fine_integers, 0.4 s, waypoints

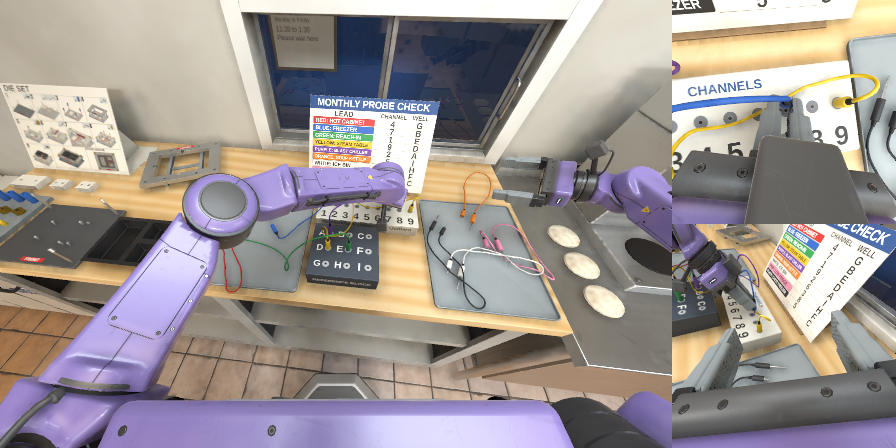R 566 -413 224, 52 81 -28, 85 -46 25, 94. L 621 -163 83, 52 -24 -82, -42 -91 0, 11. Base. Head 0 52. Camera 126 -1 596, 62 0 -78, 0 -100 0
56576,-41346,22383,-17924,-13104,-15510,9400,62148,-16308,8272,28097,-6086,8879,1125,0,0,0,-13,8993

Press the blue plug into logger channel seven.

56563,-41321,22401,-17923,-13107,-15512,9400,63729,-15969,8290,28091,-6079,8894,0,-1,1,3,-10,8970
